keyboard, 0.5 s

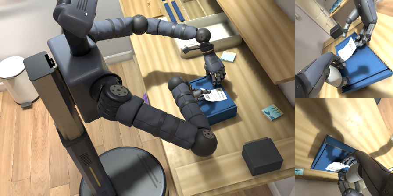R 122 1125 980, 87 34 36, -44 87 22, 35, tips 16 28 125, 23 75 127, 4 81 125, -12 81 122, -27 83 109. L 164 1162 1097, 1 100 -1, -40 2 92, 34, tips 15 -22 124, 21 -71 125, 4 -71 125, -13 -71 122, -27 -74 109. Base. Camera 2030, -10 75 66, 99 13 0

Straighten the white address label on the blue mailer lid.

R> x20 thumb 1 10 -2 index -1 -10 -2 L> f1 x1 thumb -1 0 1 middle 1 0 0
